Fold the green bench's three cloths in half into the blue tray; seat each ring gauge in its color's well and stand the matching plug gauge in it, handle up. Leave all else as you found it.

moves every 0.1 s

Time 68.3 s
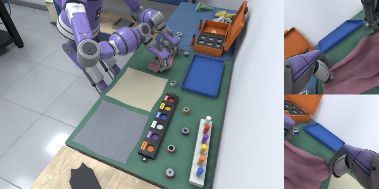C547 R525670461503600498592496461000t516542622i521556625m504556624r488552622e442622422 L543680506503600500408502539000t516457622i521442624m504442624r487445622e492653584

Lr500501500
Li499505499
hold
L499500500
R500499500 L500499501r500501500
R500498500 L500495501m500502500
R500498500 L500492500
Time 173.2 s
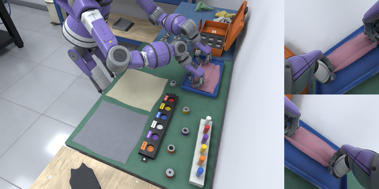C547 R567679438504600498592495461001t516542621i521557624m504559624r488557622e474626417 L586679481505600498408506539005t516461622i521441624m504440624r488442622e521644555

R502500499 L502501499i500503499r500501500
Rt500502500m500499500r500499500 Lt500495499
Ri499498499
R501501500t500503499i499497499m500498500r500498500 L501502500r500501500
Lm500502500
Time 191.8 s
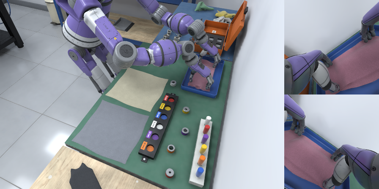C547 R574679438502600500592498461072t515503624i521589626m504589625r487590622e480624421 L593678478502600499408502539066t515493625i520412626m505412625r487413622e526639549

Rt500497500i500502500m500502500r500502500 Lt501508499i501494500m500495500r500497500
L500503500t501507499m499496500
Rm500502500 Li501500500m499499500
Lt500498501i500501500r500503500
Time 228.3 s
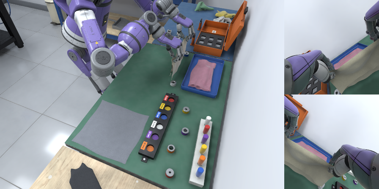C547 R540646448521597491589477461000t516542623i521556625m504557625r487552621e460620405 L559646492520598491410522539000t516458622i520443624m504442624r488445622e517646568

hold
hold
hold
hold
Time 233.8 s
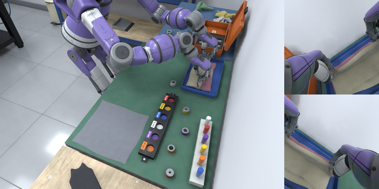C547 R572667436506600497592493461000t516542623i521556625m504557625r487552621e477622417 L591666480506600497408507539000t516458622i520443624m504442624r488445622e526639552

R513511495501500502500 L513512495501500502500
R513512494501500502500e511496507 L513511495501500502500
R511510495501500502500 L511510496501500502500
R509508495501500502500 L510509496501500502500
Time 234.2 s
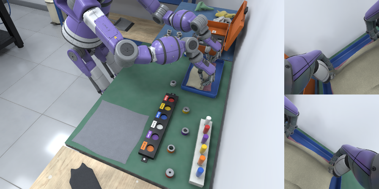C547 R578672434502600499592498461000t516542623i521556625m504557625r487552621e482621420 L597672478502600499408503539000t516458622i520443624m504442624r488445622e527637547

R509508497501500502500 L509508496500500502500
R508508497501500502500 L508508496500500502500
R506506498 L506506498501500502500
R503504498500500501500 L503504499
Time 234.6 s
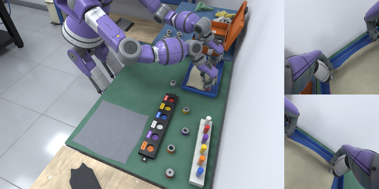C547 R581675433500600500592500461000t516542623i521556625m504557625r487552621e485620423 L600675477499600500408499539000t516458622i520443624m504442624r488445622e529635543

R502503499 L501502499
R502502500500500501500 L501502499500500501500
L501502500
hold
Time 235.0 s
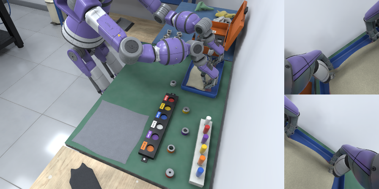C547 R581675433498600500592502461000t516542623i521556625m504557625r487552621e486620424 L600675476498600501408498539000t516458622i520443624m504442624r488445622e529634542

hold
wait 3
L501500499
R501500499t500503499i500496499r500501500
R502500499t499497501i500501500m500501500r500505500 L502500499m500501500
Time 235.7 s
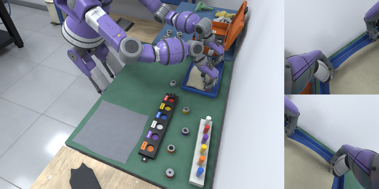C547 R582675432498600500592502461000t516541623i521556625m504557625r487553621e486620424 L600675476498600500408498539000t516458622i520443624m504442624r488445622e529634542

R503500499t499493501i500503500m500503500r500508500 L503500499t500499500i500502500r500499500
R503500499t499492502i500504501m500504501 L503500499t500507502i500497501m500497501r500495500
R503500499t500492501i500506501m500505501r500507500 L503500499t499511502i501495501m500495501r500493500
R503500499t500496500i500503500m500502500r500503500 L503500499
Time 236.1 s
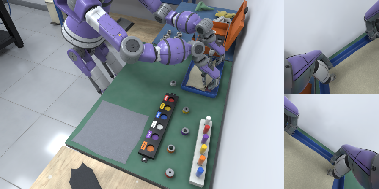C547 R583675432498600500592502461014t515533624i521561626m504561625r487562621e487620425 L602676476498600500408498539011t515465624i521440625m504439625r488439621e530633541

R503500499t500494500i500505500m500505500r500505500 L503500499t500509501i500494501m500495500r500494500
R503500498t500498500i500501500m500501500r500501500 L503500499t500504501i500497501m500498500r500497500
R503500499t500494500i500506500m500506500r500506500 L503500499t500506500i500494500m500495500r500494500
R503500499t500498500i500502500m500502500r500502500 L503499498t500502500i500498500m500498500r500498500
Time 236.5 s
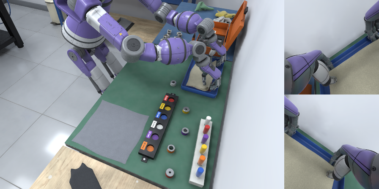C547 R584675431498600500592502461020t515529624i521564626m504564625r487565621e488619426 L603676475498600500408498539022t515472624i521435626m504435625r488434622e530632540

R503500499t500494500i500506500m500506500r500506500 L503499498t500505500i500495500m500495500r500495500
R503499498t500498500i500502500m500502500r500502500 L503499498t500502500i500498500m500498500r500498500
R504497498t500496500i500504500m500504500r500504500 L504498499500500499500t500504500i500496500m500496500r500496500
R505496498500500499500t500498500i500502500m500502500r500502500 L504496498t500502500i500498500m500498500r500498500
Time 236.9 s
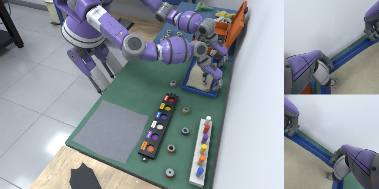C547 R586675431499600500592501461031t515524624i521570626m503570625r487570621e489618427 L604675475499600500408499539031t515476624i521430625m504430625r488429622e531631539

R504494499t500497500i500502500m500502500r500502500 L504494498500500499500t500502500i500498500m500498500r500498500
R503493499499500499500i500502500m501502500r500502500 L503493498499500499500t500502500i500498500m500498500r500498500
R501491499499500498500t500497500i500502500m501502500r500502500 L501491500499500498500t500503500i500498500m500498500r500498500
R499490500499500498500i500502500m500502500r500502500 L499489501499500498500i500498500m500498500r500498500e502499507
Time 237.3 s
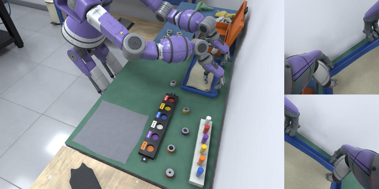C547 R587671430501600499592499461036t515521624i521572626m504572625r487573622e490618427 L605671474501600499408501539036t514479624i521427626m504428625r487427622e532630539

R496487501499500498500t500497500i500503500m500503500r500503500 L496487502499500498500t501503500i500497500m500497500r500497500
R493486503499500498500 L494486503499500498500
R489486504499500498500t500497500i500503500m500503500r500503500 L490487505499500498500t500503500i500497500m500496500r500497500
R486486506500500498500 L486485506499500498500m500498500
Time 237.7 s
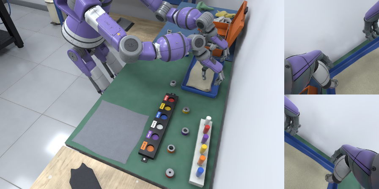C547 R583665431504600498592495461042t515518624i521576626m504576625r487576622e486617423 L602665475504600498408505539043t515482624i521424626m504424625r487424622e531631543

R483485507500500498500t500496500i500503500m500503500r500503500 L483485508500500498500t500504500i500497500m500497500r500497500
R482485508499500498500t500498500m500502500r500502500 L482485507499500498500
R484487507499500498500t501497500i500503500m500503500r500503500 L484487507t500503500i500497500m500497500r500497500
R486489506e491498490 L486489506500500499500
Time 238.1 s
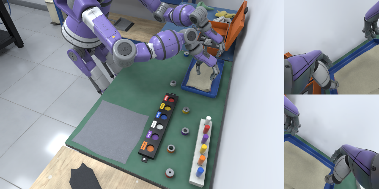C547 R576660434508600497592492461048t515515624i521579626m504579625r487579622e481618417 L595660478507600497408508539049t515485624i521421626m504421625r487421622e529635549

R490492504500500500500t500498500i500502500m500502500r500502500e494497492 L490492505500500499500t500502500i500498500m500498500r500498500
R494495503e497498496 L493495503
R497498502500500500500t500499500e498499498
hold
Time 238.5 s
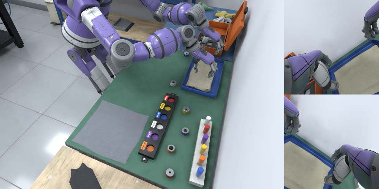C547 R574658436508600497592491461051t515514624i521580626m504580625r487580622e479618415 L593658480508600497408509539052t515487624i521420626m504420625r487419622e528636551

hold
hold
R497500501 L497500501
R493501503t500499500i500501500m500501500r500501500 L493500503t500501500r500499500
R486501506 L487501506
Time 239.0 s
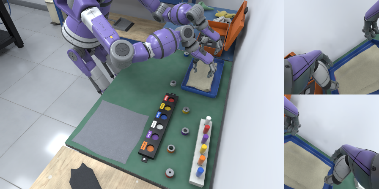C547 R573658436508600497592491461052t515514624i521580626m504580625r487581622e478618415 L591658480508600497408509539052t515487624i521420626m504420625r487419622e528637552

R481501508t500498500m500501500r500501500 L481501508t500501500i500499500m500499500r500499500
R475501510500500499500t500499500r500501500 L475501510500500499500r500499500
R472502511t500499500i500501500m500501500r500502500 L472501512t500501500i500498500m500498500r500499500
R471502512t500499500 L472501512r500499500
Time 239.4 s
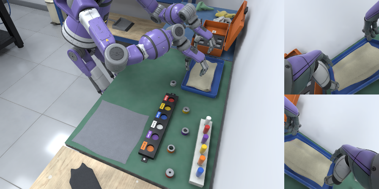C547 R563658440509600497592490461054t515512624i521581626m504581625r487582622e471621412 L582658484509600496408510539054t515488624i521419626m504419625r487418622e524641558

R471502512499500500500i500502500m500501500 L472502513t500502500r500499500e489508518
R471502512t500499500m500501500 L472502512500500500500r500499500e489507518
R472502512t500499500m500501500r500501500 L473503512i500499500m500499500r500499500
R474504511t500499500m500501500e488502494 L474504511500500501500
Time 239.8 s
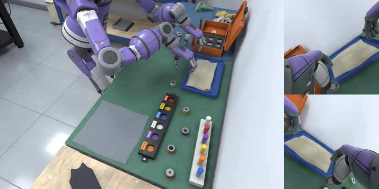C547 R551659445510599496591489461056t515511624i521583626m504582625r487583621e465623409 L570659489510599496409511539057t515489624i521418626m504417625r487417622e518645565

R475505510501500502500t500499500m500501500 L475504510r500499500
R476505510 L476505510501500502500
R477505510t500499500i500501500m500501500 L477505510t500501500i500499500m500499500r500499500
R477506510501500502500 L477506510
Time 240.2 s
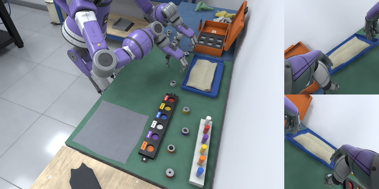C547 R541661449509600496592491461058t515510624i521583626m504583625r487584621e460624407 L560661493508600497408509539058t515490624i521417626m504417625r487416622e513648570

R477506510t500499500r500501500 L476506510501500502500
R477506509500500502500 L476506510
R478505509500500502500m500501500 L477505509501500502500r500499500
R479505509e492501498 L479505509
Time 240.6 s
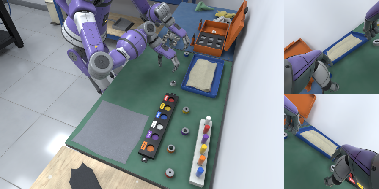C547 R531663453506600497592493461059t515510624i521584626m504584625r487585621e456627407 L550663498506600497408507539059t515490624i521416626m504416625r487416622e508650575

R483504507501500501500 L482504507
R488504505 L487504505500500501500
R492503503 L492503503
R496501502 L497501502
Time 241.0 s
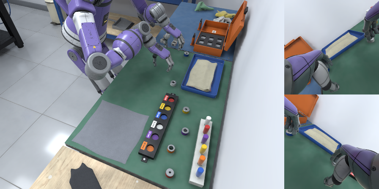C547 R525665456505600498592494461059t515510624i521584626m504585625r487585621e453627407 L544665500505600497408506539059t515490624i521416626m504416625r487415622e504651578

hold
L500500500
hold
hold
B500498500
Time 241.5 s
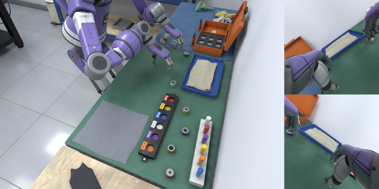C547 R525665456505600498592494461059t515510624i521584626m504585625r487585621e453627407 L544665500505600497408506539059t515490624i521416626m504416625r487415622e504651578

B499496500
R500500499 B499493500
B499491500
B498488500
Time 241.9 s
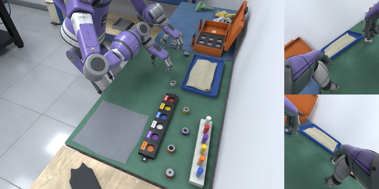C547 R523665453505600498592494461059t515510624i521584626m504585625r487585621e452627405 L542665497505600497408506539059t515490624i521416626m504416625r487415622e503651575

B497485500
B497482500
B497479500
B497477500
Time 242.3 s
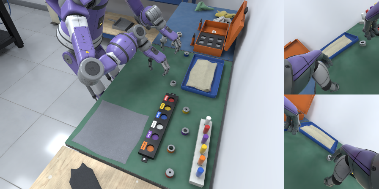C547 R519665446505600498592494461059t515510624i521584626m504585625r487585621e448627398 L538665491505600497408506539059t515490624i521416626m504416625r487415622e499651569

B496475500
B496473500
B496472500
B495469500
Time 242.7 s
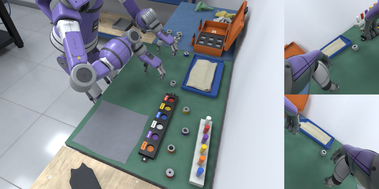C547 R513665437505600498592494461059t515510624i521584626m504585625r487585621e442627389 L532665481505600497408506539059t515490624i521416626m504416625r487415622e493651560

B495467499
B495465499
B495464500
B494463500
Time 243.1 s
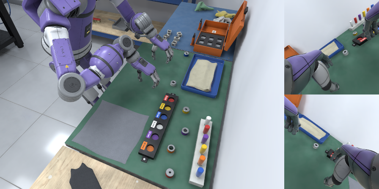C547 R505665424505600498592494461059t515510624i521584626m504585625r487585621e434627377 L524665468505600497408506539059t515490624i521416626m504416625r487415622e485651547

B494461500
B494460500
B494460500
B494459500
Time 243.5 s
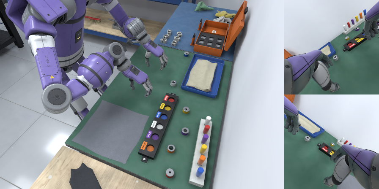C547 R496665409505600498592494461059t515510624i521584626m504585625r487585621e425627362 L515665454505600497408506539059t515490624i521416626m504416625r487415622e476651533

B493458500
B493459500
B493458499
B494459499
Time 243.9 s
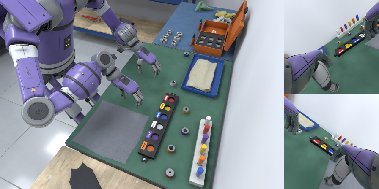C547 R487665396505600498592494461059t515510624i521584626m504585625r487585621e415627347 L506665441505600497408506539059t515490624i521416626m504416625r487415622e467651518

B494460500
B494460500
B494461500
B495462500
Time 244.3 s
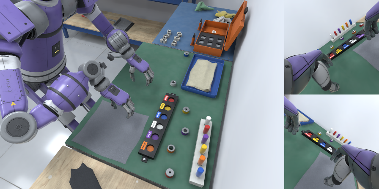C547 R477665380505600498592494461059t515510624i521584626m504585625r487585621e406627333 L496665424505600497408506539059t515490624i521416626m504416625r487415622e458651503

B495463500
B495465500
B494465500
B495467500
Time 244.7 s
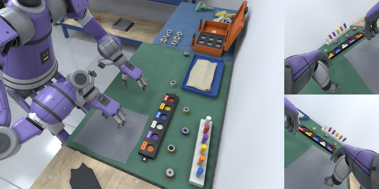C547 R469665367505600498592494461059t515510624i521584626m504585625r487585621e398627320 L488665411505600497408506539059t515490624i521416626m504416625r487415622e450651491

B495469500
B496471499
B496473499
B496476500
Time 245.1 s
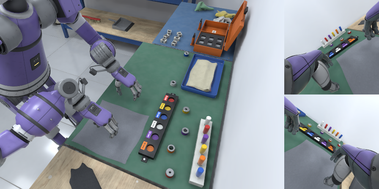C547 R462665357505600498592494460059t515510624i521584626m504585625r487585621e391627309 L481665401505600497408506539059t515490624i521416626m504416625r487415622e443651480

B496478500
B497481500
B498483500
B498486500
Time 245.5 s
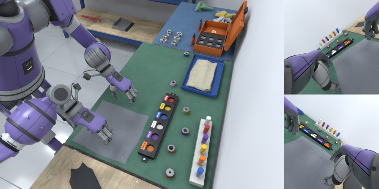C547 R458665350505600498592494460059t515510624i521584626m504585625r487585621e386627302 L477665394505600497408506539059t515490624i521416626m504416625r487415622e438651473

B498488500
B498491500
B499494500
B500497500
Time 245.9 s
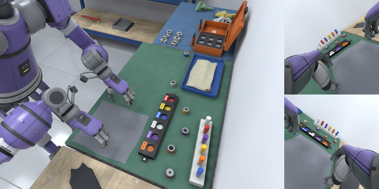C547 R456665347505600498592494460059t515510624i521584626m504585625r487585621e384627299 L475665391505600497408506539059t515490624i521416626m504416625r487415622e436651469

hold
hold
hold
hold
R500507499500500501500 L501507499500500501500
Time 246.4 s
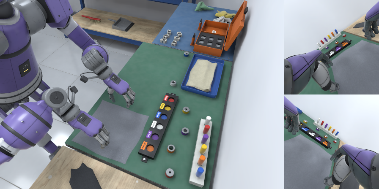C547 R456665347505600498592494460059t515510624i521584626m504585625r487585621e384627299 L475665392505600497408506539059t515490624i521416626m504416625r487415622e436651469

R501514499501500502500 L502514499501500502500
R501517499501500502500 L502517499
R501517498501500502500 L501517499501500502500
R501517498501500502500 L501517499501500502500
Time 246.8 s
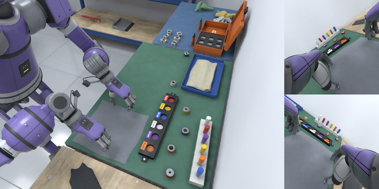C547 R456671347502600499592497460059t515510624i521584626m504585625r487585621e383629299 L476671391502600499408503539059t515490624i521416626m504416625r487415622e434651470

R501516499501499502500 L502515499501500502500
R500512499 L501512500
R500508500500500500500 L500508500
R500506500 L500506500
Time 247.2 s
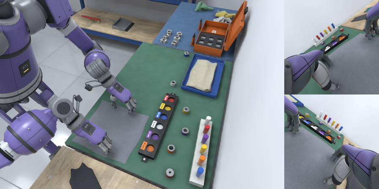C547 R457676346501600500592499461059t515510624i521584626m504585625r487585621e382630300 L476676391500600500408500539059t515490624i521416626m504416625r487415622e433652470

R500506500 L500506500
R500506499 L500506500
R500506500 L500506500
R500506500 L500506500
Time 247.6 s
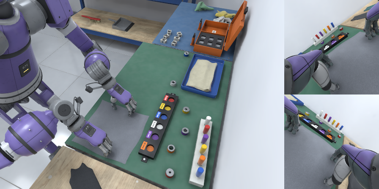C547 R457679346501600500592499461059t515510624i521584626m504585625r487585621e381631301 L476679391500600500408501539059t515490624i521416626m504416625r487415622e432652470

R500506500 L500506500
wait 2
Li500499500m500499500
Ri500501499 Lt501501500
Rt500501500i500499499m500498500r500499500 Lt501499500i499500500r500503500
Rt500505500i500498500r500494500 Lt501494500i500503500m500501500r500506500
